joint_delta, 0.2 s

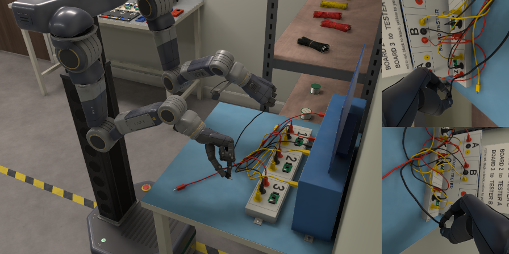R joints -9 8 4 109 -2 -63 -58, 531 -197 121, 48 -49 -72, 69 72 -4, 0, tips 8 35 124, 17 55 126, 6 45 62, -10 43 56, -22 42 51. L joints -13 18 -7 100 -30 -77 -30, 540 181 137, 27 69 -67, -88 47 12, 0, tips 16 -36 124, 16 -58 126, 7 -45 63, -10 -43 56, -22 -42 51. Torso joints 613. Base. Camera 850 -964 896, -39 70 -59, 89 45 -5

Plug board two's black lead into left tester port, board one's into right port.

R520543504483571470411499t503510498i501490497m500500500r500500500l501499501 L528517507503586519388499t501490497i501509497m500500500r500500500l501500500 B500500500
